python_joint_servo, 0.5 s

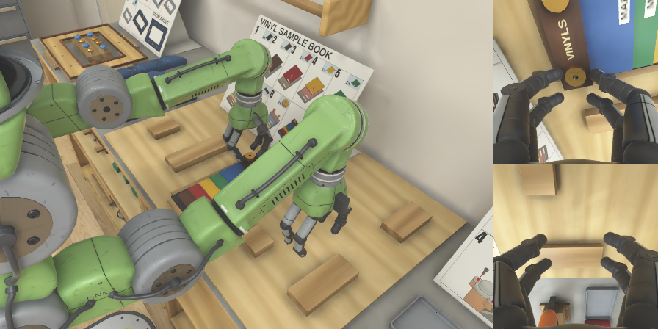R joints 4 -15 84 50 105 165 100, 493 -231 884, 0 0 -100, 100 2 0, 71, tips 18 -43 147, 18 43 147, -18 43 146, -18 -43 146. L joints -13 8 76 18 45 -127 44, 568 81 838, -1 0 -100, -97 25 1, 33, tips 19 24 147, 18 -25 147, -18 -24 146, -18 23 146. Torso joints 626. Base. Camera 120 -510 1447, 45 60 -66, 81 -59 2
right.servo_j([0.078, -0.268, 1.465, 0.870, 1.832, 2.871, 1.740])
right.gripper.move(0.071)
right.move_thumb(0.018, -0.043, 0.147)
right.move_index(0.018, 0.043, 0.147)
right.move_middle(-0.018, 0.043, 0.146)
right.move_ring(-0.018, -0.043, 0.146)
left.servo_j([-0.235, 0.139, 1.329, 0.306, 0.791, -2.223, 0.769])
left.gripper.move(0.033)
left.move_thumb(0.019, 0.024, 0.147)
left.move_index(0.018, -0.025, 0.147)
left.move_middle(-0.018, -0.024, 0.146)
left.move_ring(-0.018, 0.023, 0.146)
torso.move(0.626)
base.move(0.000, 0.000, 0.000)

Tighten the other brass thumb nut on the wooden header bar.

right.move_index(0.018, 0.044, 0.147)
left.servo_j([-0.253, 0.040, 1.449, 0.280, 0.785, -2.209, 1.908])
left.move_thumb(0.019, 0.025, 0.147)
left.move_index(0.018, -0.024, 0.147)
